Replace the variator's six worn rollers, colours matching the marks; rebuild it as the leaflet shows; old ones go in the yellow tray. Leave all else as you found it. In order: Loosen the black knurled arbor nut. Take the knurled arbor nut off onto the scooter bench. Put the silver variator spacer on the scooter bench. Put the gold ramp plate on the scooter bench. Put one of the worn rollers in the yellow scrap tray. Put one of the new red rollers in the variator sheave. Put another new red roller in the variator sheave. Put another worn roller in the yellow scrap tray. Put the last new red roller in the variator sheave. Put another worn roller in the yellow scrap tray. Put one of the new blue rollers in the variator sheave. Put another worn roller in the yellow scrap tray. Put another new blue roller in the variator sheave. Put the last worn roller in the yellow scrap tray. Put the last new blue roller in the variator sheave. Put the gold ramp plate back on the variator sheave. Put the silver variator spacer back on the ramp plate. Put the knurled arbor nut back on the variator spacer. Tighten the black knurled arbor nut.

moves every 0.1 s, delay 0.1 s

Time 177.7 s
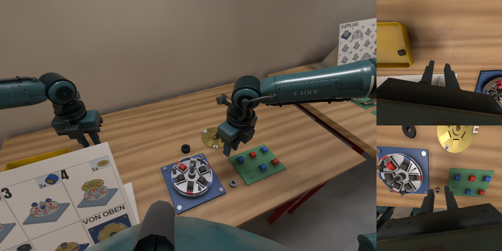C545 R537614335499600500580500560026e601534303 L428614341499600501600501501025e387535283 E492545

R561500508500511500500 L562500519500524499500e540504533
R560501508500511499500 L562500518500524499500e543503530
R557506508500511499500 L563500513500525500500e546503527
R552513507500509499508 L563501508500525500500
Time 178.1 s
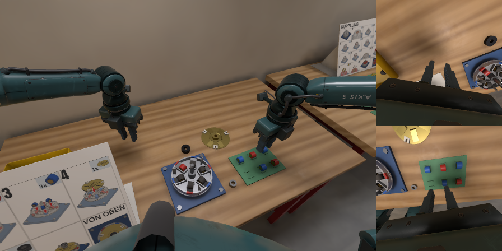C545 R560615338499600500588500547026e613535292 L452615348499600500595501468025e401537294 E492545

R539523504500507499500 L563500499501526499500
R524531502500504500500 L562500489501526499500
R512528501500502500500 L560499479500526500500e537500510
R504520501 L557499472500525500500e534497507
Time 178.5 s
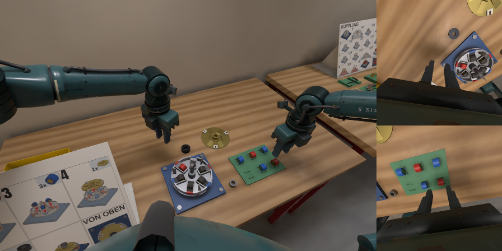C545 R576627339499600500592501539034e618540285 L484615344499600500571501430025e424539303 E492545

R501510500 L553499467500524500500e532497505
L549500466500522499500
L540503472500518499500
R499500500 L529509479500513500500
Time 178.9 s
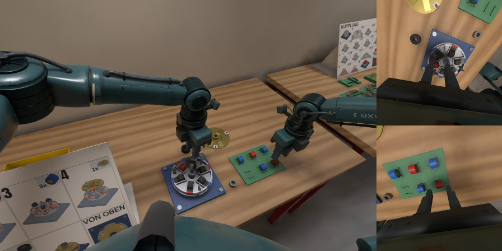C545 R576630340500600500592500539034e618541286 L505615330499600501544501410025e437539305 E492545

L516514488500508500500
L507516495
L502510499
hold
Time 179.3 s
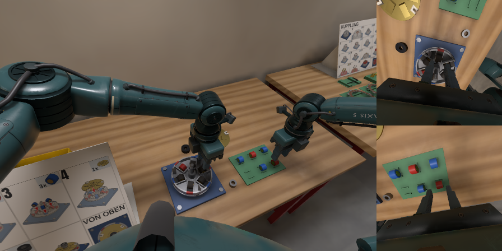C545 R576630340500600500592500539034e618541286 L510621326499600501537501407025e442543305 E492545

hold
hold
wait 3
R500504500 L499505501
R501509500499501500500 L498511501
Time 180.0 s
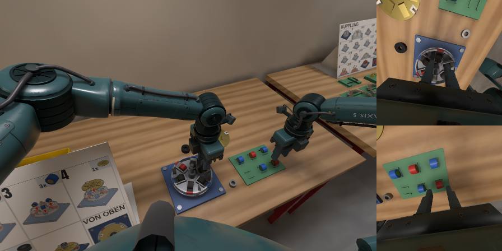C545 R576630340500600501592500539034e618541286 L510621326499600501538501407025e442543305 E492545

R501514501 L499517501
R500516501 L499520501
R500515500 L500518500
R500510500 L500512500e502504499
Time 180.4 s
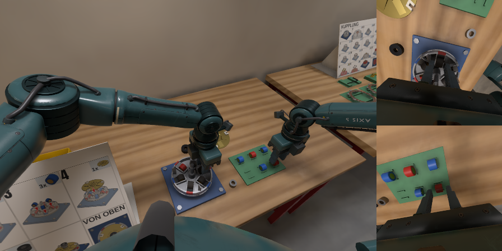C545 R576636340500600499593501538034e616543288 L509629327499600501538501407025e442547305 E492545

R500505499 L500506500e503499500
L500502500e501500500
hold
hold
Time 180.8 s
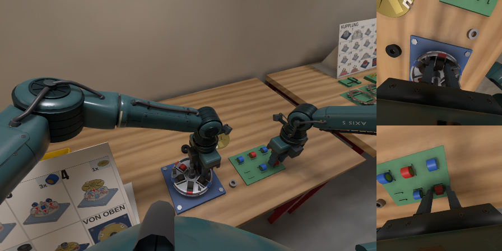C545 R576639340500600500593500538034e616544289 L509631327499600501538501407025e443549304 E492545

R500500500500500500466 L500500500500500500474
hold
hold
hold
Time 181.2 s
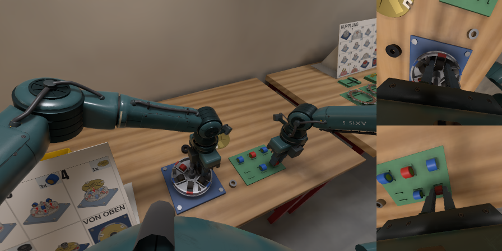C545 R576639340500600500593500538017e616544289 L509631327499600501538501407025e443549304 E492545

hold
hold
hold
hold
R500499500 L500498500
